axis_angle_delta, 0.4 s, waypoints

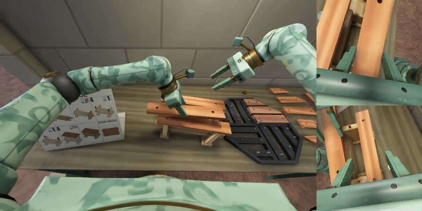R 489 -236 310, 8 58 -81, 99 -16 -1, 68. L 391 -101 243, -13 -55 -83, -99 9 10, 55. Base. Camera 118 1 617, 61 2 -80, 3 -100 0

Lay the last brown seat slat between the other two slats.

right position: 0.0 0.1 0.0; rotation: 0.11 -0.63 -0.77 0.9
left position: 3.3 -5.3 -1.8; rotation: 0.12 -0.85 -0.51 6.5; gripper: 4.5
base: 0.0 0.0 0.0
